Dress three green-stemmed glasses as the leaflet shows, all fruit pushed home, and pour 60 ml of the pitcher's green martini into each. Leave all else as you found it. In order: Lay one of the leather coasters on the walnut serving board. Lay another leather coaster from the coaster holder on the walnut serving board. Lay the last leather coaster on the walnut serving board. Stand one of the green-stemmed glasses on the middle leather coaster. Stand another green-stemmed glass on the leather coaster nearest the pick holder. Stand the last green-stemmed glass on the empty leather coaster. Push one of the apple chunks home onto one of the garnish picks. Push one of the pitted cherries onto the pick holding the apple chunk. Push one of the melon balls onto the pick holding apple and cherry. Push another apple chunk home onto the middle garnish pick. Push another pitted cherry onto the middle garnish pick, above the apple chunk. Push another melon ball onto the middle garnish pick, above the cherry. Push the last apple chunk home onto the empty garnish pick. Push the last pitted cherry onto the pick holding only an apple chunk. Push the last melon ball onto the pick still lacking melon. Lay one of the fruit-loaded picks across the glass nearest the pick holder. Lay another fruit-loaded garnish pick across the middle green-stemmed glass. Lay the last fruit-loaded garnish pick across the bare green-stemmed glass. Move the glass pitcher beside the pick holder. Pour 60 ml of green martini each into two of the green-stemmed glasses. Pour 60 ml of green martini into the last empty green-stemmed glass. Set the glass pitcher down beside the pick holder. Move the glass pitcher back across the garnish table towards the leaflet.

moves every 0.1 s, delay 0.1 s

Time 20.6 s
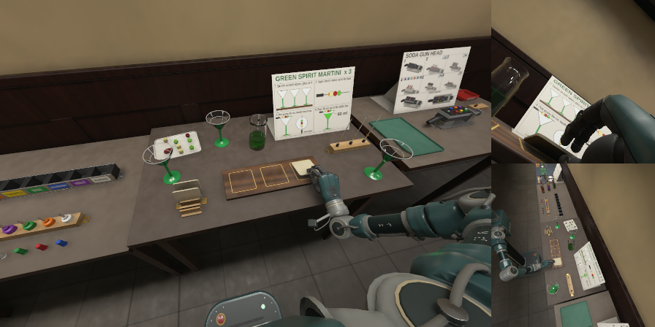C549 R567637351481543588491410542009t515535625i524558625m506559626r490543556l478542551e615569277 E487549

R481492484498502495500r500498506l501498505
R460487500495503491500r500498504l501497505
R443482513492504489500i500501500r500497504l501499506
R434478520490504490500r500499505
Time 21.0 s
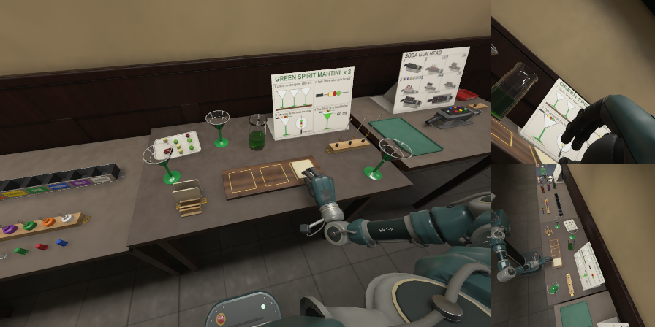C549 R557633348488549587485413547014t515532625i524561625m506562626r490541560l479539555e616568275 E487549

R435476521488504492500e483504529
R439471522484503498500r500501503l500500502e481497532
R441468522481502505500
R442470517482503513500r500500501
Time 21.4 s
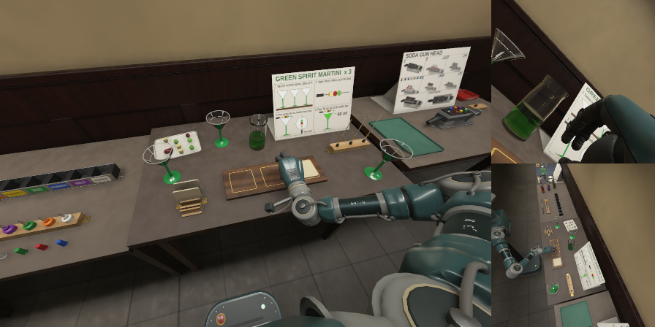C549 R532623356496565576481425564015t515532625i524561625m506562626r490540565l479540559e610570286 E487549

R440475510483504519500
R438481503487505523500e462507536
R436485497489505523500e458510535
R436484494489500516500e458506531
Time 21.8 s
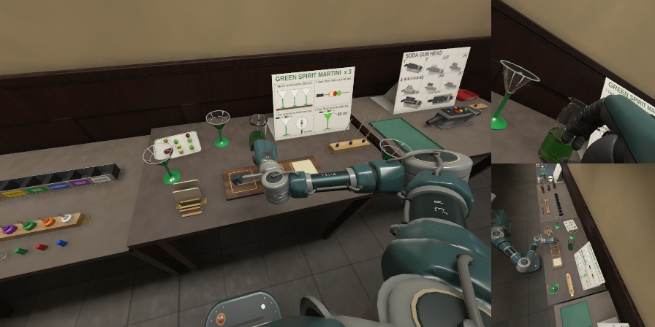C549 R506615359480577561504439579015t515532625i524561625m506562626r490540566l478539559e597570300 E487549

R437480491487494507500e462497527
R441480483485490498500e463487526
R445486472482488492500e460482525
R449494462481488487500e454481524
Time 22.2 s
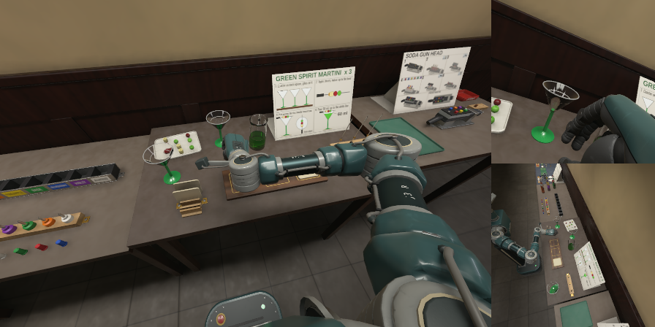C549 R481608354470586542501456590015t515532625i524561625m506562626r490540566l478539559e580570312 E487549

R451499455481490484500
R451504451483492483500
R452507451487494484500e431495513
R460509460494497487500e438497507
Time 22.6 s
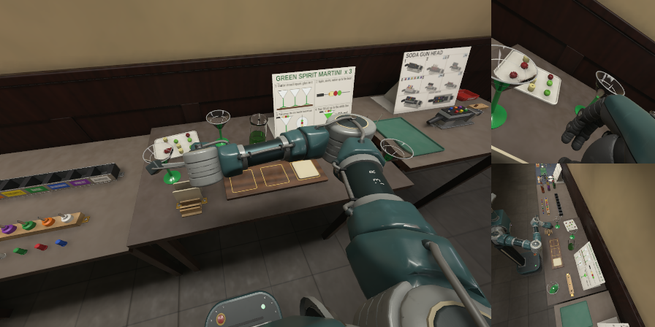C549 R462608335486598516482482597015t515532625i524561625m506562626r490540566l478539559e558564321 E487549

R470508471499499491500e451499502
R484505484
R494501494
hold
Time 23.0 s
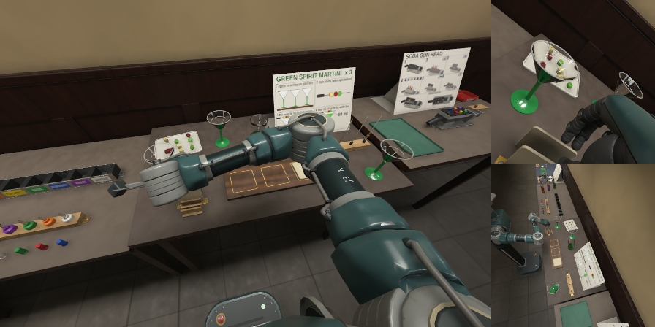C549 R453612325497599513478486597015t515532625i524561625m506562626r490540566l478539559e538564323 E487549

hold
R499508499
R498515499
R499520499
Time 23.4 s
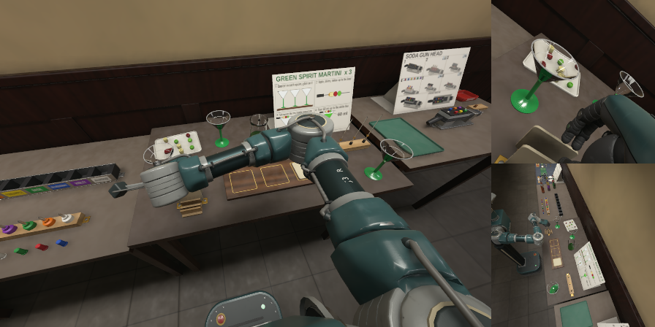C549 R452614325497599513478486597015t515532625i524561625m506562626r490540566l478539559e538564323 E487549

R499520499t500504500i500497500m500497500
R500519499t500506500i500495500m500494500
R499515499t500506500
R499509498t500506500i500495500m500494500
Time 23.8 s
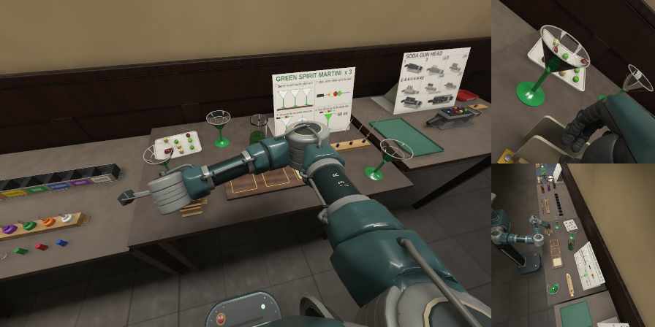C549 R452622325497599513478486597007t515536625i524558625m506558626r490540566l478539559e538569322 E487549

Rt500505500i500495500m500494500
Rt500502500i500495500m500499500
Rt500505498i499498499m500497498
R500501499500500499500t501513496i498497498m500495497r500501498l501500499
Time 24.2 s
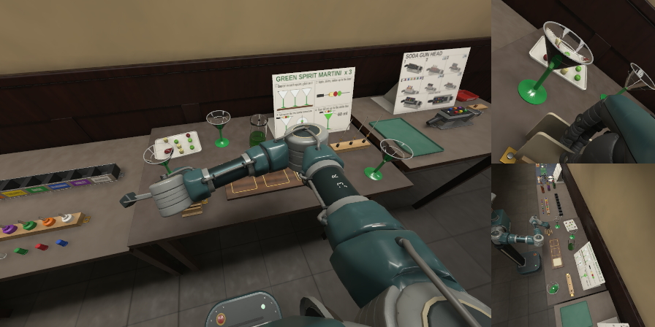C549 R452623325496599513478486597001t515538625i525554626m506555626r490540566l478539559e537571322 E487549

Rt502519493i498494497m499492496r500500497l501500497
R499498499t502519493i498492497m499491496
R499486499m499491495r500500497e499490502
R500474500r500500497l500500498e500484503
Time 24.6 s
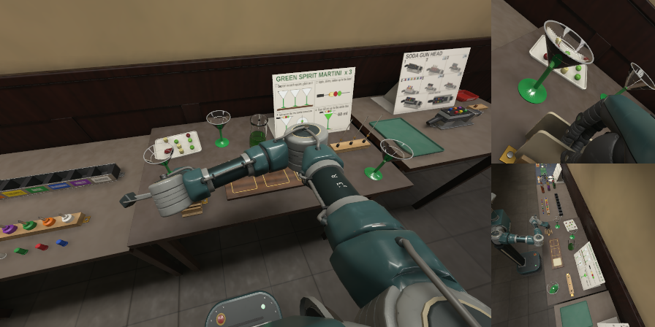C549 R452622324497599513478487597000t515541625i524555625m506555626r490540563l479539557e537571322 E487549

R506466501l500500498e508480504
R514468502501500500500r500500497l500501498
R529480506504500501500
R543495510507500501500r500501497l500501498
